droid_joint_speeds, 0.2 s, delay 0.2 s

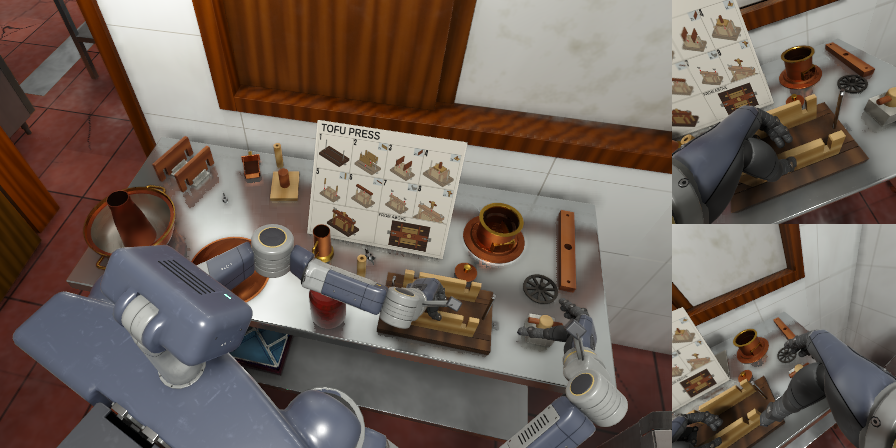R joints 75 64 -41 78 82 -77 28, 538 -456 266, 35 68 -64, 89 -45 0, 96, tips 15 -12 123, 21 106 124, 4 106 125, -13 107 122, -28 104 102. L joints -24 81 -86 57 38 -77 115, 526 -248 116, 14 -38 -92, -94 -34 0, 20, tips 15 -29 125, 24 -65 126, 7 -65 125, -10 -40 66, -21 -39 60. Torso joints 624. Base. Camera -71 -349 1179, 51 34 -79, 53 -85 -2

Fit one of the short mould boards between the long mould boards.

[0.00, 0.00, 0.00, 0.00, 0.00, 0.00, 0.00, 0.00, 0.000, 0.000, 0.000, 0.000, 0.000, 0.000, 0.000, 0.000, 0.000, 0.000, 0.000, 0.000, 0.000, 0.000, 0.000, 0.11, 0.13, 0.11, 0.20, 0.04, -0.21, -0.04, 0.78, 0.000, 0.000, 0.000, 0.000, 0.000, 0.000, 0.000, 0.000, 0.000, 0.000, 0.000, 0.000, 0.000, 0.000, 0.000, 0.000, 0.000, 0.000, 0.00]
